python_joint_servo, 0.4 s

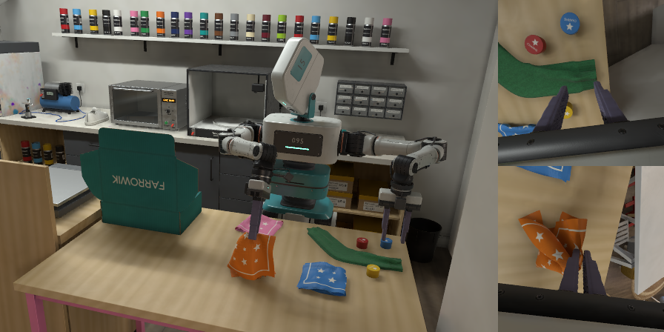R joints 96 1 -84 45 -108 80 -47, 700 -36 157, 44 1 -90, 90 1 44, 8. L joints 110 67 -106 97 -83 91 -151, 456 393 104, 1 1 -100, -1 100 1, 50. Torso joints 327. Base. Camera 1768 224 747, -92 -24 -32, -27 96 4
right.servo_j([1.672, 0.023, -1.459, 0.778, -1.884, 1.388, -0.816])
right.gripper.move(0.008)
left.servo_j([1.914, 1.170, -1.848, 1.691, -1.444, 1.593, -2.632])
left.gripper.move(0.050)
torso.move(0.327)
base.move(0.000, 0.000, 0.000)

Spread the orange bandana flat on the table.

right.servo_j([1.673, 0.021, -1.460, 0.774, -1.884, 1.389, -0.815])
right.gripper.move(0.005)
